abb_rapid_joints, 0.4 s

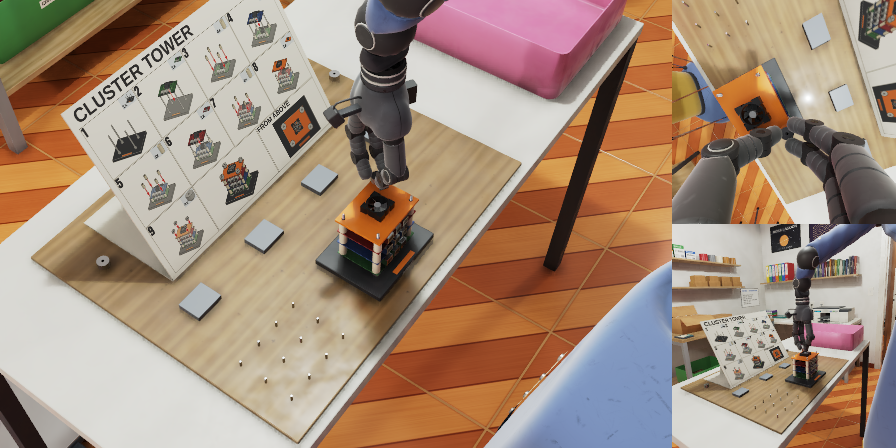R joints 133 25 -125 127 -55 23 -163, 586 -74 140, -2 1 -100, 98 -18 -2, 4, tips 0 -14 177, 15 13 178, -15 13 178. Torso joints 555. Camera -79 463 1088, 51 -35 -78, -57 -82 0
MoveAbsJ [132.8,24.9,-124.9,126.9,-55.5,23.2,-162.6], vmax, fine, tool0;
g_MoveTo 4.2;
Set_thumb [0.0,-13.9,176.6];
Set_index [15.2,13.0,177.8];
Set_middle [-15.2,12.6,177.8];
Set_torso [554.5];

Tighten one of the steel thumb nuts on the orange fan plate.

MoveAbsJ [131.7,25.7,-123.7,127.0,-56.5,22.5,-139.5], vmax, fine, tool0;
g_MoveTo 4.4;
Set_thumb [0.0,-13.9,177.0];
Set_index [15.2,12.0,178.8];
Set_middle [-15.2,12.9,179.1];
